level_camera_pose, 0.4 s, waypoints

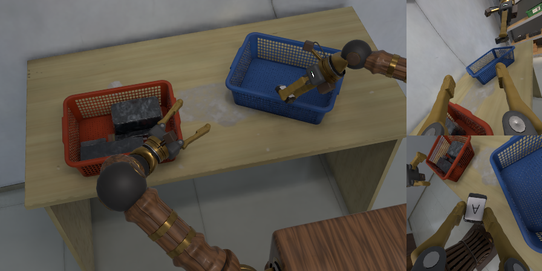R 188 1032 919, -70 71 5, 64 59 49, 35. L -76 1031 846, 67 -4 74, 72 28 -64, 84. Camera 1239, -4 80 60, 100 4 0
R547758480430571505564559549035 L481758461567496574572528436084

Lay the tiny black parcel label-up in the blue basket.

R557765493459589520591538518027 L457760467547533582586505449084
